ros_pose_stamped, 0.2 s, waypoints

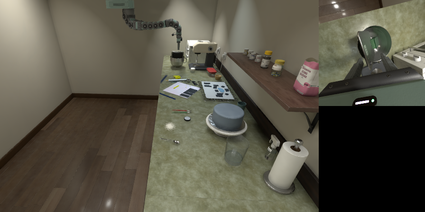R 774 -79 1198, 6 27 -96, 8 96 27, 60. Base. Camera 638 -2578 1727, -4 86 -50, 100 5 0
pose: {position: {x: 0.7736, y: -0.0791, z: 1.1984}, orientation: {x: 0.041, y: 0.989, z: 0.138, w: 0.022}}
gripper: {position: 0.0597}
base: {forward: 0.0000, left: 0.0000, turn_left: 0.000}

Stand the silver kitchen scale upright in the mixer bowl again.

pose: {position: {x: 0.7649, y: -0.1018, z: 1.1900}, orientation: {x: 0.021, y: 0.982, z: 0.189, w: 0.015}}
base: {forward: -0.0001, left: 0.0000, turn_left: 0.000}
